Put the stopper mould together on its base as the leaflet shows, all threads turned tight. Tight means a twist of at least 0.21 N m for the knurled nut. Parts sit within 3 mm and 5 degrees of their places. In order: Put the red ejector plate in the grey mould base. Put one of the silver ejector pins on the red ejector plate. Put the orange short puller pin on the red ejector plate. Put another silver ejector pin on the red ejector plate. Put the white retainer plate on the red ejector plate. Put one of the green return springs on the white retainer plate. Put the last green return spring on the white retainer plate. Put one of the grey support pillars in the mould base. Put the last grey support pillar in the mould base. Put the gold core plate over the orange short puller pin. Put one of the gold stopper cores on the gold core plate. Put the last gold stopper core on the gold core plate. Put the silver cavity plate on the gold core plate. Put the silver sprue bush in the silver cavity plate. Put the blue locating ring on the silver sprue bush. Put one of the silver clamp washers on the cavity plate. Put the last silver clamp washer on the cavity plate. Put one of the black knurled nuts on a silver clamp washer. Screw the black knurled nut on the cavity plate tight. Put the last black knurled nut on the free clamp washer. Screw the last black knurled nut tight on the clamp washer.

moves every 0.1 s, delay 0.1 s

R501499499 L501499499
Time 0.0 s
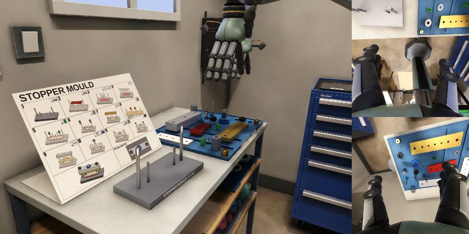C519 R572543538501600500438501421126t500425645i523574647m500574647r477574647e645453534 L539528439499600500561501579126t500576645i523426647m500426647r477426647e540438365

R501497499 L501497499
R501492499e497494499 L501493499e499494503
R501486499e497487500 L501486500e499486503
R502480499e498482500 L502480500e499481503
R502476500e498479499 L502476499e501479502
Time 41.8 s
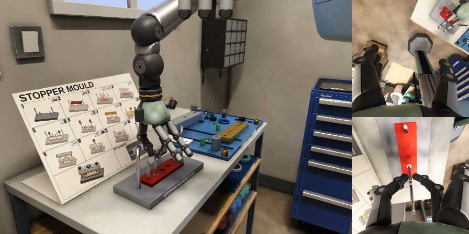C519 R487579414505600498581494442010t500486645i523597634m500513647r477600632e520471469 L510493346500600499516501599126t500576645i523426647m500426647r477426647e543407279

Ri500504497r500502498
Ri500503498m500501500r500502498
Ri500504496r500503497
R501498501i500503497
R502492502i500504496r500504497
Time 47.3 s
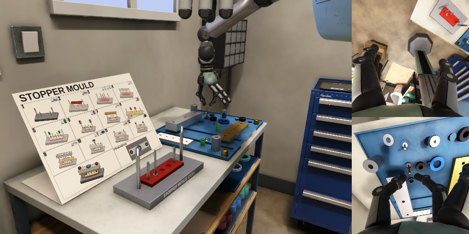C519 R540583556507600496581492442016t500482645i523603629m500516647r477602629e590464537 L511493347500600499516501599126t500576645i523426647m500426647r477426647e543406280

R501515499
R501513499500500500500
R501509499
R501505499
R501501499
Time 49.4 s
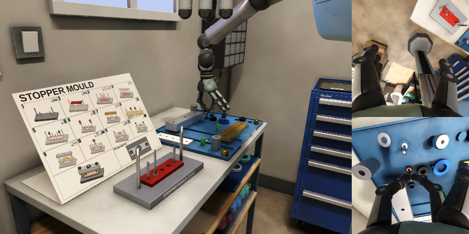C519 R540589556507600495581491442003t500489645i523599632m500510647r477600632e587467537 L510493347500600499516501599126t500576645i523426647m500426647r477426647e543406280

R500480497
R498472494
R492470486
R485473473
R478481463501500501500
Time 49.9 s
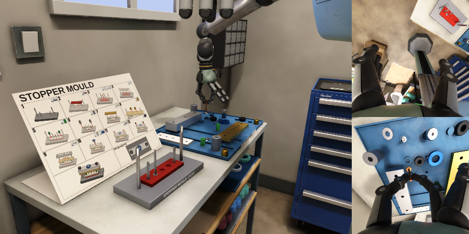C519 R536576549507600496581492442003t500488645i523599633m500510647r477600632e591462538 L511493347500600499516501599126t500576645i523426647m500426647r477426647e543406280

R473488457
R473493455501500501500e476497496
R472495454
R472494453500500501500
R474494452500500501500
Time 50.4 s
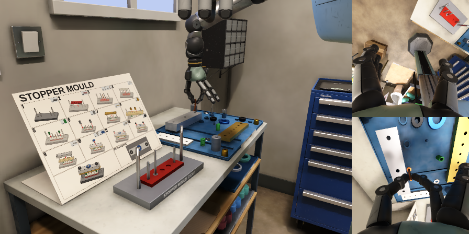C519 R520572525505600498581495442003t500488645i523599633m500510647r477600632e580461535 L510493347500600499516501599126t500576645i523426647m500426647r477426647e543407280

R475494452
R475494452
R477495452
R477494451499500500500e464499481
R479494450
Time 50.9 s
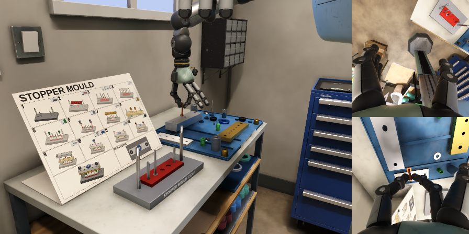C519 R506569499504600498581495442003t500488645i523599633m500510647r477600632e562462528 L510493347500600499516501599126t500576645i523426647m500426647r477426647e543406280

R481494450499500499500
R484495449498500498500
R484494449498500498500
R486494449498500497500
R488494448497500497500e467500468
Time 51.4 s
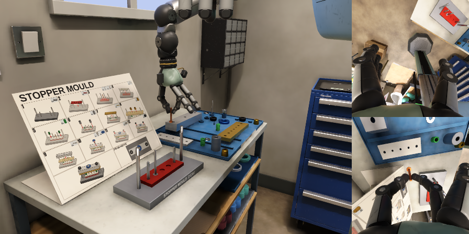C519 R496566472508600495581491442003t500488645i523599633m500510647r477600632e544463514 L510493346500600499516501599126t500576645i523426647m500426647r477426647e543406280

R491495447497500496500
R494494447496500495500e472497465
R495494447496500494500e472495461
R495494448496500495500
R497498448496500495500
